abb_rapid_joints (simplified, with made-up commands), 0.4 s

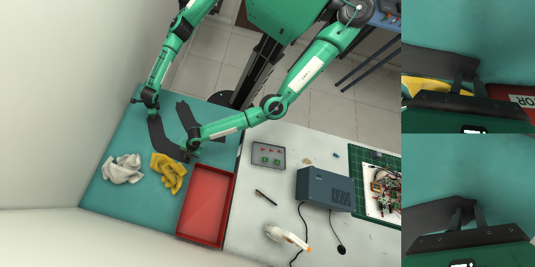R joints 46 14 -55 41 43 -69 56, 702 -226 15, 6 -3 -100, -56 -83 0, 29. L joints 51 5 -74 37 -140 56 -117, 737 119 16, 29 10 -95, -36 93 -1, 27. Torso joints 882. Base. Camera 930 271 1020, -32 -19 -93, -69 71 10
T_ROB_R: MoveAbsJ [45.9,13.9,-54.6,41.3,43.0,-68.7,56.4], v10, fine, tool0;
T_ROB_R: g_MoveTo 28.8;
T_ROB_L: MoveAbsJ [51.2,5.2,-74.0,36.7,-140.3,56.2,-117.1], v10, fine, tool0;
T_ROB_L: g_MoveTo 26.5;
Set_torso [882.1];
Set_base [0.0,0.0,0.0];

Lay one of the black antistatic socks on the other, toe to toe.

T_ROB_R: MoveAbsJ [46.7,12.3,-54.8,38.7,42.6,-68.0,56.0], v30, fine, tool0;
T_ROB_R: g_MoveTo 9.2;
T_ROB_L: MoveAbsJ [51.7,2.7,-73.9,32.5,-139.5,55.2,-118.7], v50, fine, tool0;
T_ROB_L: g_MoveTo 9.2;
